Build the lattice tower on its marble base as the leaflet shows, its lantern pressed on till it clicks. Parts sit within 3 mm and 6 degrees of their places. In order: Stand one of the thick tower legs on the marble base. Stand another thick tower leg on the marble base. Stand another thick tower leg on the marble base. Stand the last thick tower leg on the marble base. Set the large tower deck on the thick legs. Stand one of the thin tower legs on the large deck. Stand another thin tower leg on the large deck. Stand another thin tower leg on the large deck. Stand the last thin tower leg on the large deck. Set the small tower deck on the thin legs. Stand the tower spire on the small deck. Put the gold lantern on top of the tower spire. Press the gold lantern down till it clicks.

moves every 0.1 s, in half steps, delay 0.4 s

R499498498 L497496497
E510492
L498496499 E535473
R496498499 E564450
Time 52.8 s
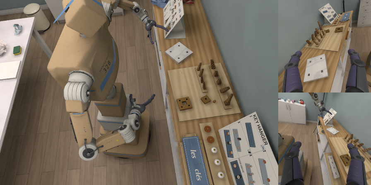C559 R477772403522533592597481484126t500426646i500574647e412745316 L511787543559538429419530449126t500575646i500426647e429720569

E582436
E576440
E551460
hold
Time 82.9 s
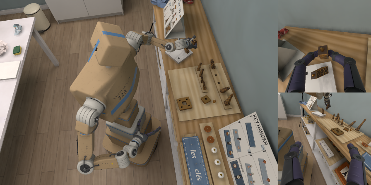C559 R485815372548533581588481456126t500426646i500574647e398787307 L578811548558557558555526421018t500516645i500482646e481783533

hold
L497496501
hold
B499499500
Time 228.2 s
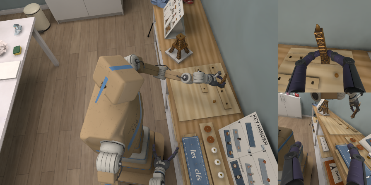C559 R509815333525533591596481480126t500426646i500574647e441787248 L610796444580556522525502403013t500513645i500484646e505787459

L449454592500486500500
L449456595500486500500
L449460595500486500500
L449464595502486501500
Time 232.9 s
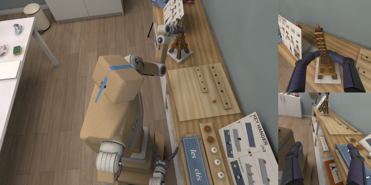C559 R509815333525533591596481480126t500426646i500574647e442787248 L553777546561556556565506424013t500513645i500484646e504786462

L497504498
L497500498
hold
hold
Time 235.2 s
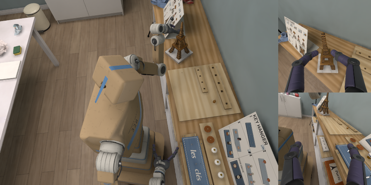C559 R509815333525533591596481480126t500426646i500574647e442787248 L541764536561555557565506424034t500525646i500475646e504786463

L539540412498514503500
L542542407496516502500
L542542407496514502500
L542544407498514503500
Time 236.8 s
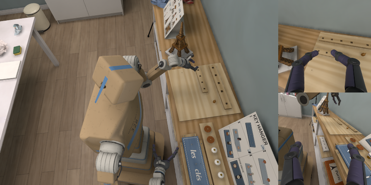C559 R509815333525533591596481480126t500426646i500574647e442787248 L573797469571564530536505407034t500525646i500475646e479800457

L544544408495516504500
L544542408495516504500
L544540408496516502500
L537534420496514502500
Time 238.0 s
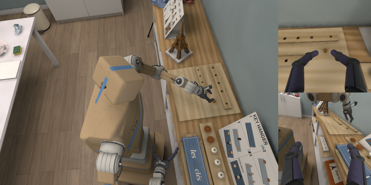C559 R509815333525533591596481480126t500426646i500574647e441787248 L595819423571570508512500401034t500525646i500475646e500790459

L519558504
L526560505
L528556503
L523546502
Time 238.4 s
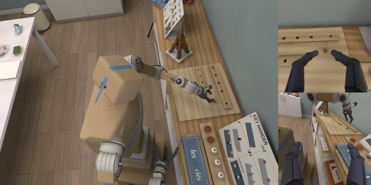C559 R509815333525533591596481480126t500426646i500574647e441787248 L596823423571570508511500401034t500525646i500475646e501790459

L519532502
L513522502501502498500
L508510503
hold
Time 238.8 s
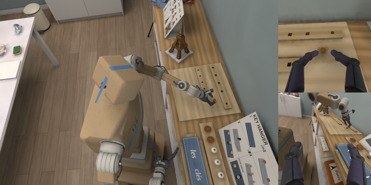C559 R509815333525533591596481480126t500426646i500574647e441787248 L602836424571570508512500401034t500525646i500475646e503789456

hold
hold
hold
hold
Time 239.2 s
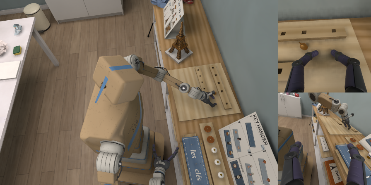C559 R509815333525533591596481480126t500426646i500574647e441787248 L604840424572569508511501401034t500525646i500475646e505789454

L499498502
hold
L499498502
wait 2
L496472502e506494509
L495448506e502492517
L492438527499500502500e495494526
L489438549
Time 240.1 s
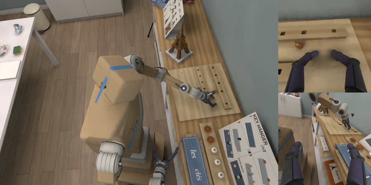C559 R509815333525533591596481480126t500426646i500574647e441787248 L605841424572569508511501401034t500525646i500475646e505789454

L487440568
L484448575
L483456570
L487464555e480510503
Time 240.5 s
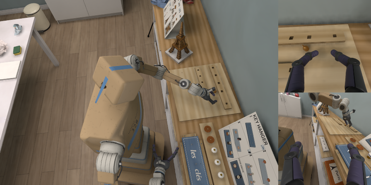C559 R509815333525533591596481480126t500426646i500574647e441787248 L603829429571570508511500401034t500525646i500475646e503788460

L493478532e489508494
hold
hold
hold
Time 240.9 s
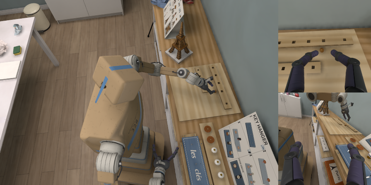C559 R509815333525533591596481480126t500426646i500574647e441787248 L600820443571570507510500401034t500525646i500475646e497790464

L504520501
L510546500
L519560502
L526562502
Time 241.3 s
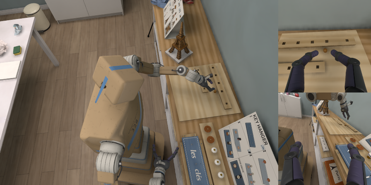C559 R509815333525533591596481480126t500426646i500574647e442787248 L600819444571570508511500401034t500525646i500475646e497790464

L528556503
L525546504500500497500
L520532503
L513524500
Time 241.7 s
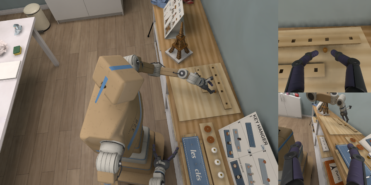C559 R509815333525533591596481480126t500426646i500574647e442787248 L604831445571570508511500401034t500525646i500475646e499789463

L506512499
hold
hold
hold
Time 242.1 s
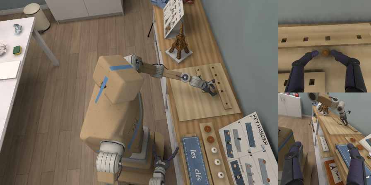C559 R509815333525533591596481480126t500426646i500574647e441787248 L609840445572569508511500401034t500525646i500475646e502788459

hold
Lt500496500i500504500
hold
Li500504500
Lt500496500i500504500
Lt500496500i500504500
Li500504500
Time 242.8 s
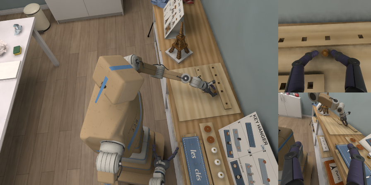C559 R509815333525533591596481480126t500426646i500574647e441787248 L609841445572569508511500401030t500523646i500477646e503788459

Lt500496500i500504500
Lt500496500i500504500
Lt500501500i500501500
Lt500492496i500514494
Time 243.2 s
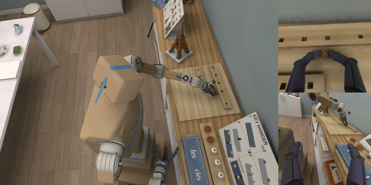C559 R509815333525533591596481480126t500426646i500574647e441787248 L609841445572569508511500401021t500519646i500481646e503788459

Lt500482492i500528486
Lt500475487i500536479
L497490500
L497478500t500476487e505494506
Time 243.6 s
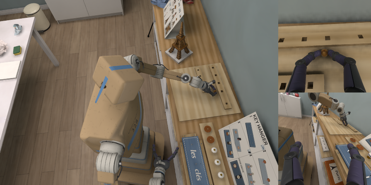C559 R509815333525533591596481480126t500426646i500574647e441787248 L609841445572569508511500401017t500517645i500484646e503788459

L499464502t500476488e504492511
L500450500e506492509
L498442499e505494506
L497442500e506494505
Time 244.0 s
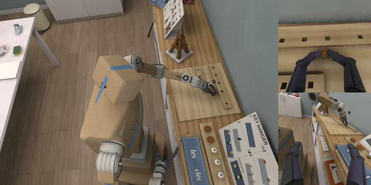C559 R509815333525533591596481480126t500426646i500574647e441786248 L609839445572569508511500401013t500515644i500486645e503788460

L499458502
L499476502
hold
hold
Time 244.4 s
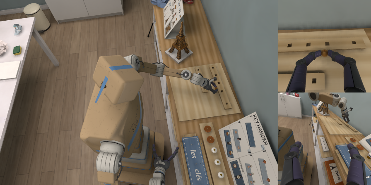C559 R509815333525533591596481480126t500426646i500574647e441787248 L609828445572569508511500401013t500515645i500486645e503787462

L500472487500504500500
L500444473500508500500
L503422460500514500500
L503414455500516500500
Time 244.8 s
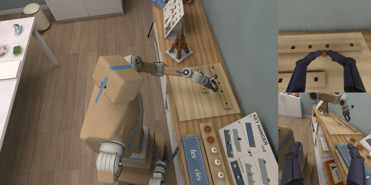C559 R509815333525533591596481480126t500426646i500574647e441787248 L609826445572569508511500401013t500515645i500486645e503787462

L505404454500516500500e540482460
L503402452499518502500e547476447
L503402452499518502500e551470435
L503404452499518502500e554464428
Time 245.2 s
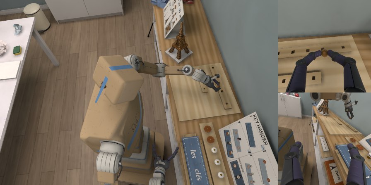C559 R509815333525533591596481480126t500426646i500574647e441787248 L610812438572569502502500400013t500515645i500486645e507786458

L504400451500518500500e555452419
L504402451500516500500e550446410
L503404452500516503500e543440409
L501404451500518503500e537430418
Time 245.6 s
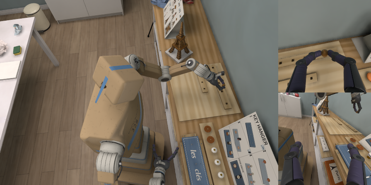C559 R509815333525533591596481480126t500426646i500574647e441787248 L611792428572569492490500401013t500515645i500486645e516781446

L500400450500518500500e532424437
L500404453500516500500
L502402454500516500500
L502406457502516501500
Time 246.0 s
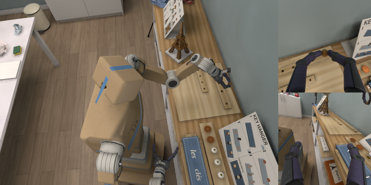C559 R509815333525533591596481480126t500426646i500574647e441787248 L613772417570569483477499403013t500515645i500486645e525768427

L502416461500514500500
L500434470500510500500
L498458483498506499500
hold
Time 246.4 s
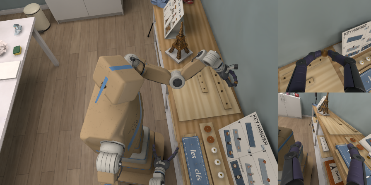C559 R509815333525533591596481480126t500426646i500574647e441786248 L614752407567570475465500406013t500515645i500486645e531752418

hold
hold
hold
hold
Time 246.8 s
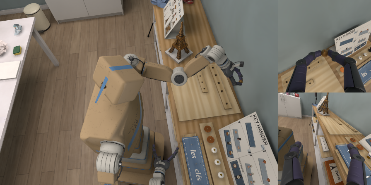C559 R509815333525533591596481480126t500426646i500574647e441786248 L614744402566569471461499408013t500515645i500486645e532745417

hold
L495496504
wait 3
L496498502 B500502503
B497509510
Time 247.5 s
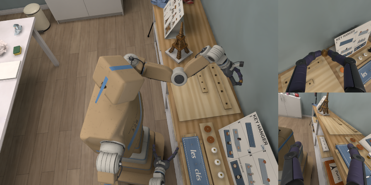C559 R509815333525533591596481480126t500426646i500574647e441786248 L614744403566569471461499408013t500515645i500486645e532745417

B493519521
B488529531
B484538541
L493496505500502500500 B481546550
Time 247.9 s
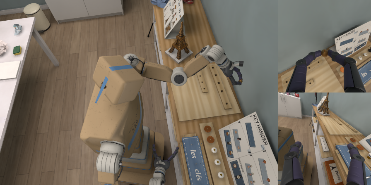C559 R510816335524533591596481481126t500426646i500574647e443786249 L614744405566569472462500408013t500515645i500486645e531745420

L495496503 B479551556
B476556562
B475559565
B475558564
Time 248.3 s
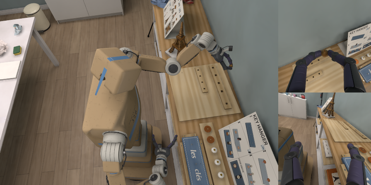C559 R508815359513533593598481493126t500426646i500574647e452787266 L603744441569569480472499404013t500515645i500486645e520745445

B475558564
B477553559
B480549554
B483541545
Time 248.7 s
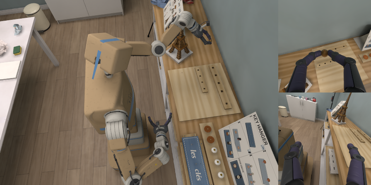C559 R501815396496533594598481511126t500426646i500574647e463786293 L580744494571570492490499400013t500515645i500486645e497744482

B487533535
B491524526
B495513515
hold
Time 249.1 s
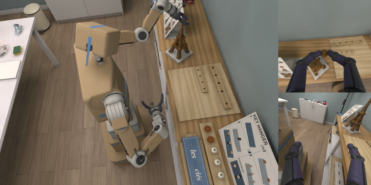C559 R490815426481533592595481526126t500426646i500574647e468786318 L552744535572569503506499400013t500515645i500486645e473744510

R500498496
hold
hold
hold
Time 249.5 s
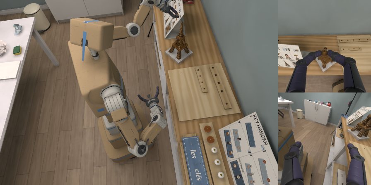C559 R486815434476533591593481531126t500426646i500574647e469786326 L542744547572569507511499401013t500515645i500486645e464744519

L508514503
L524530505
L531538506
L531534506
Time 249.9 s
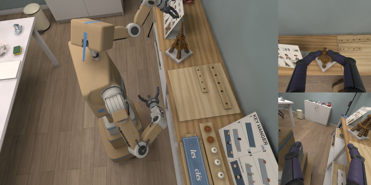C559 R486815434477533591593481531126t500426646i500574647e469786326 L542744546572570507511499401013t500515645i500486645e464745518

L526530504
L517520504
L510510502
hold
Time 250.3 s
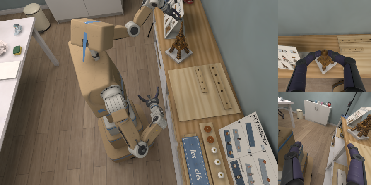C559 R486815434477533591593481531126t500426646i500574647e469786326 L549751547571570507511500401013t500515645i500486645e461747525

hold
hold
hold
hold
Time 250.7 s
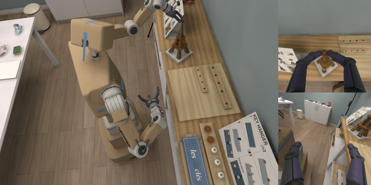C559 R486815434477533591593481531126t500426646i500574647e469786326 L552754548571570507511499401013t500515645i500486645e460748527

L493496499
hold
hold
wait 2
L496498500502502499500
